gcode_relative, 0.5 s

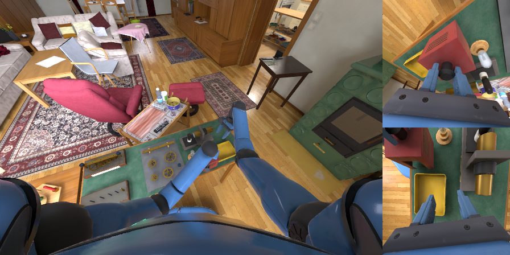R 601 -208 146, -20 31 -93, 84 55 0, 50. L 449 -113 145, 32 -13 -94, 38 93 0, 35. Base. Camera 105 -1 868, 61 0 -79, 0 -100 0

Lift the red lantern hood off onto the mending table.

T1 G91 G1 X1.5 Y4.7 Z0.6 A0.5 B0.8 C-3.2 S50.3
T2 G91 G1 X-0.3 Y0.4 Z-9.0 A0.1 B0.5 C0.0 S55.7
